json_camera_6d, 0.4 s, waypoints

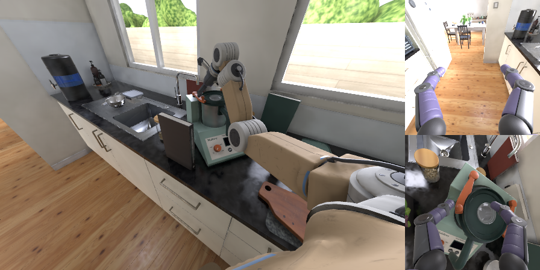R 14 -223 662, -26 16 95, 66 -69 30, 71, tips 0 -44 146, 0 44 147. L -691 97 182, -85 -8 53, 48 -53 70, 110, tips 0 63 146, 0 -63 147. Base. Head -31 37. Camera 569, 0 -79 -61
{"right": {"position": [0.014, -0.223, 0.662], "rotation": [-0.707, -0.704, -0.073, 0.658, -0.691, 0.298], "gripper": 0.071, "thumb": [0.000, -0.044, 0.146], "index": [0.000, 0.044, 0.147]}, "left": {"position": [-0.691, 0.097, 0.182], "rotation": [-0.226, -0.842, -0.489, 0.481, -0.533, 0.696], "gripper": 0.110, "thumb": [0.000, 0.063, 0.146], "index": [0.000, -0.063, 0.147]}, "base": [0.000, 0.000, 0.000], "head": [-0.549, 0.649]}

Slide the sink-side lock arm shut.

{"right": {"position": [0.022, -0.280, 0.596], "rotation": [-0.708, -0.703, -0.071, 0.657, -0.692, 0.299], "gripper": 0.110, "thumb": [0.000, -0.064, 0.146], "index": [0.000, 0.063, 0.147]}, "left": {"position": [-0.691, 0.097, 0.182], "rotation": [-0.226, -0.843, -0.489, 0.481, -0.533, 0.696], "gripper": 0.110, "thumb": [0.000, 0.064, 0.146], "index": [0.000, -0.063, 0.147]}, "base": [0.000, 0.000, 0.000], "head": [-0.548, 0.649]}
